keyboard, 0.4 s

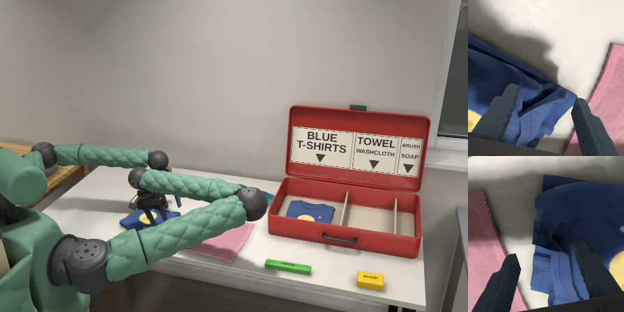R -337 1078 1590, 28 96 -2, -90 27 36, 56. L -295 1078 1711, 23 96 -16, 91 -27 -32, 56. Base. Camera 1146, -1 44 90, 100 3 0

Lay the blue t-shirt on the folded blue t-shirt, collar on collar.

R> a38 r13 w16 i1 e5 j5 L> a25 r12 w13 i4 e6 j4
